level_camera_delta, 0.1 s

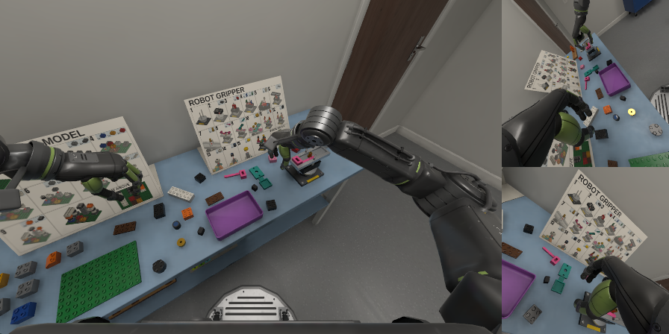R 88 411 390, 1 100 1, -40 0 92, 40, tips 15 19 124, 23 74 125, 6 75 125, -10 40 66, -22 39 59. L -298 363 234, -1 100 0, -77 0 -64, 17, tips 15 -31 124, 24 -63 125, 7 -63 125, -10 -40 66, -21 -39 59. Base. Head 0 49. Camera 1402, 0 75 66, 100 0 0

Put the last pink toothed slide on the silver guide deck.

R479519511500503500503t500498500i500502500m500501500r500500500l500500500 L500500500500500500499t500500500i500500500m500500500r500500500l500500500 B500500500 E500500
